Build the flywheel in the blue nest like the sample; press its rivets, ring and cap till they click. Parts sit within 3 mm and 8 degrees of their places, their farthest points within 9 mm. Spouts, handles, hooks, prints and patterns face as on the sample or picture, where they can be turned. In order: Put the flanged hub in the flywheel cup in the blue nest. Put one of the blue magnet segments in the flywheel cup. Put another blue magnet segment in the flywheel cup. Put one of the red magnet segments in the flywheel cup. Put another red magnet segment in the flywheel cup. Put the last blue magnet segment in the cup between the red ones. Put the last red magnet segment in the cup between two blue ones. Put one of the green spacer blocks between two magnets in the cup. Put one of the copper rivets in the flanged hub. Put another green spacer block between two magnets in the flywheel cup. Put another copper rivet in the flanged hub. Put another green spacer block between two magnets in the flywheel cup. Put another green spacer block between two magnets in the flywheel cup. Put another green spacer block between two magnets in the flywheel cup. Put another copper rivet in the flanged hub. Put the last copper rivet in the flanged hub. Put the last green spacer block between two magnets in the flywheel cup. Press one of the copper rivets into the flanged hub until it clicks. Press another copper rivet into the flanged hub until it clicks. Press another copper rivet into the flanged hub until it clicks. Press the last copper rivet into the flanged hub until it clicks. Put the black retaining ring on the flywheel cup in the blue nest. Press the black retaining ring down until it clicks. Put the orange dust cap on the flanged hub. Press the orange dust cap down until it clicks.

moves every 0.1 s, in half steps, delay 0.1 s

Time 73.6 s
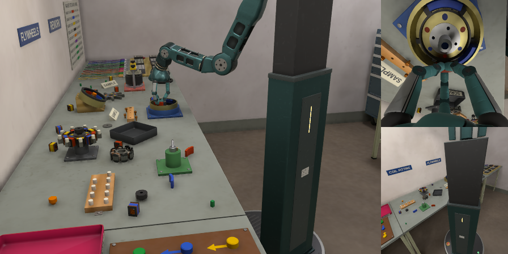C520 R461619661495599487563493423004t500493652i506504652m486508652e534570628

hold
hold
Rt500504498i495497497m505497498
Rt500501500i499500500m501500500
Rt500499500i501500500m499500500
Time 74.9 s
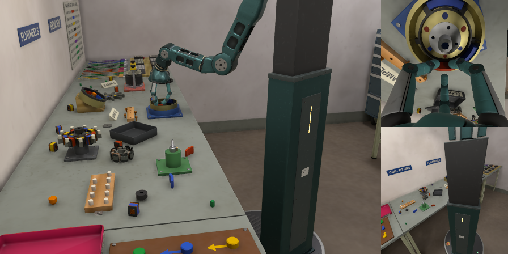C520 R461619661495599487563493423030t500478652i518510652m476514652e534570627

Rm503498500
R500498500
R500492500m502499500
R498486496
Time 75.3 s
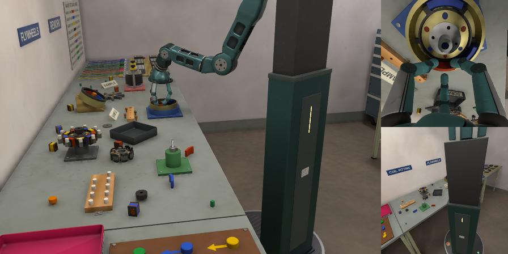C520 R461619661495599487563493423031t500476652i520511653m479512652e534570627

R496484491
R496488486
R494494485
R496504486
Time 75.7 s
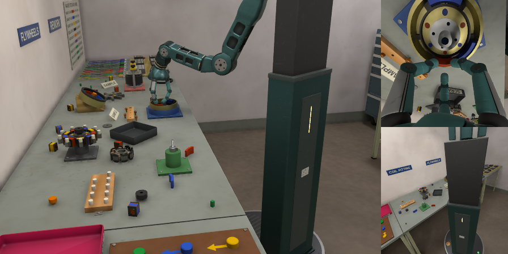C520 R460616659495599487563493423030t500476652i520511653m479512652e534570627

R497512493
R499516498
R500514500
R502516499
